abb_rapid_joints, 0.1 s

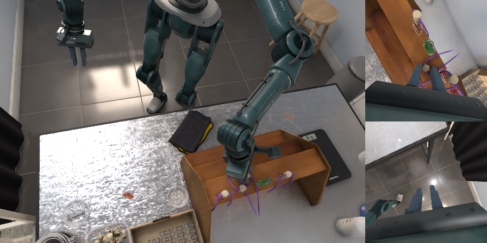R joints 82 48 -109 111 -120 58 40, 458 -176 149, 29 10 -95, 55 -83 8, 20. L joints 69 52 -73 62 52 -92 106, 531 531 209, -6 46 -89, 99 12 0, 24. Torso joints 468. Camera 817 407 883, -43 -16 -89, -51 85 10
T_ROB_R: MoveAbsJ [82.5,47.9,-108.9,111.3,-120.2,57.7,40.1], vmax, fine, tool0;
T_ROB_R: g_MoveTo 20.3;
T_ROB_L: MoveAbsJ [69.4,52.0,-73.0,62.1,52.2,-92.4,106.2], vmax, fine, tool0;
T_ROB_L: g_MoveTo 24.4;
Set_torso [467.8];

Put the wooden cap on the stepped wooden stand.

T_ROB_L: MoveAbsJ [71.1,53.3,-72.3,66.1,52.0,-95.9,106.4], vmax, fine, tool0;
